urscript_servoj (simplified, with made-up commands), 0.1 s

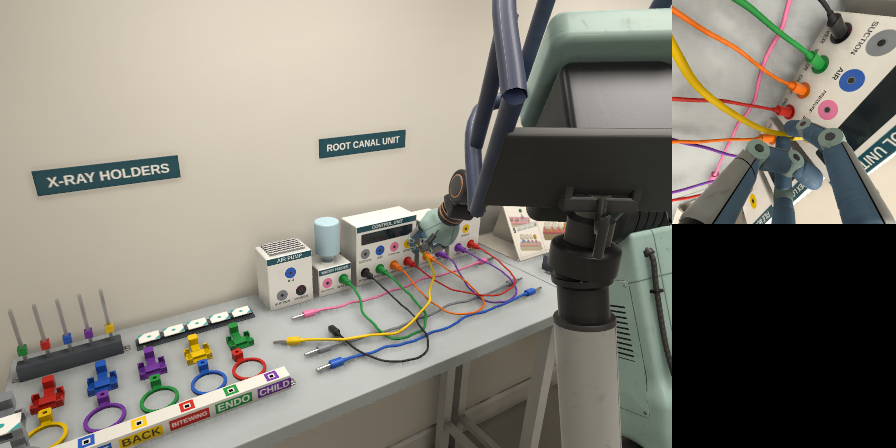R joints 12 1 93 16 35 -21, 607 -81 90, 61 0 -79, 79 0 61, 16, tips 0 28 101, 10 3 146, -9 4 146. Torso joints 20. Base. Camera -197 583 553, 83 -44 -36, -47 -88 -2
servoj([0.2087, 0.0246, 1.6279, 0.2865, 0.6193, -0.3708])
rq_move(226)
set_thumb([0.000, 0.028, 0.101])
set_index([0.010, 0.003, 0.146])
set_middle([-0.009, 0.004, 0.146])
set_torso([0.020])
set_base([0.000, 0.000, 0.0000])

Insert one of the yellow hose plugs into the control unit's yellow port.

servoj([0.2051, 0.0345, 1.6118, 0.2761, 0.6164, -0.3625])
rq_move(254)
set_thumb([0.000, 0.028, 0.102])
set_index([-0.001, 0.000, 0.140])
set_middle([0.001, 0.000, 0.141])
